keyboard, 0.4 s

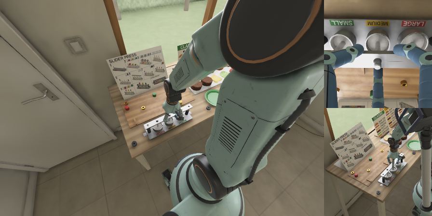R 48 562 341, -2 100 4, -100 -2 3, 49, tips 0 -35 147, 31 19 146, -22 13 148. Base. Head -30 55. Camera 670, 0 82 58, 100 0 0

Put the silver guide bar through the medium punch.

> a1 f28 x15
